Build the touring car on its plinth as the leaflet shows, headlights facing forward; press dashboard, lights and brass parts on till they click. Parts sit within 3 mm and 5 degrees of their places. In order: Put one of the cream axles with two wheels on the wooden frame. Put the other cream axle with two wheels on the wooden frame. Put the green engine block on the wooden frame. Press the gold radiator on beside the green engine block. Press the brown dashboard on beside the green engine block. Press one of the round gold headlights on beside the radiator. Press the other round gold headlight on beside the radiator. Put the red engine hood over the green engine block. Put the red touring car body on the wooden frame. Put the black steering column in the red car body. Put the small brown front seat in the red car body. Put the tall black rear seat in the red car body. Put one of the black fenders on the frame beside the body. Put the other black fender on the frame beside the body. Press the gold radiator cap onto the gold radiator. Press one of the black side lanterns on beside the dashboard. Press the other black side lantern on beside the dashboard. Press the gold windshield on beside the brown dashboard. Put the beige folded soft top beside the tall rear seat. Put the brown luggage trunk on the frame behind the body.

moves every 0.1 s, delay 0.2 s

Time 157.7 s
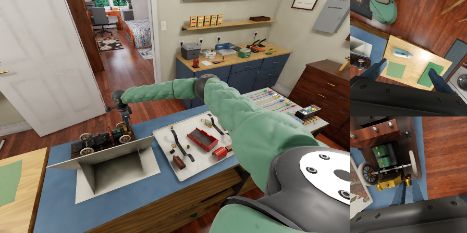C542 R423678429500600500456500590017e540585392 L309535221500600500417500445110e357506106 E466541

R501508499
R501509499
R501509499
R501511499
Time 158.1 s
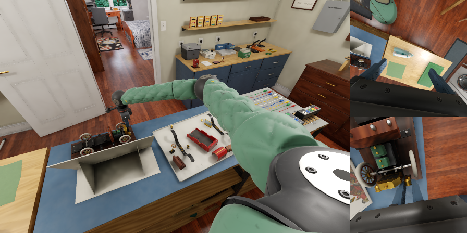C542 R423679429500600501456500590016e539586392 L309535222500600500417500445110e357506107 E466541

hold
R500511499
hold
hold
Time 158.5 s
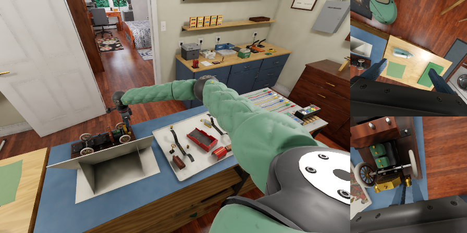C542 R423680430500600501456500590017e538587393 L309535222500600500417500445110e356507108 E466541

R500506499
R500501499
R500499499
R500498499
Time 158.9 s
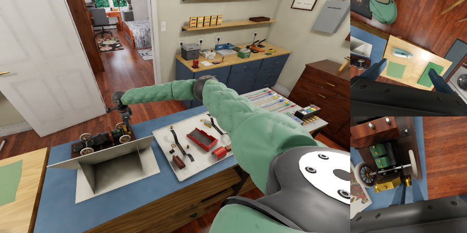C542 R423679430501600500456500590017e538587393 L309535222500600500417500445110e356507108 E466541

hold
hold
R500498499500500501510
R500499499500500501506
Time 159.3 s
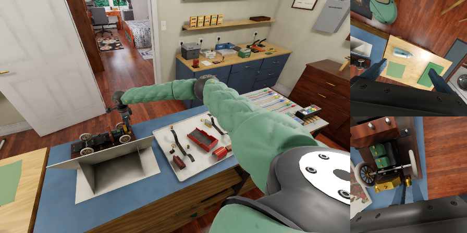C542 R424679429501600500456501590017e539586392 L309535221500600499417500445110e357506106 E466541

hold
hold
hold
hold
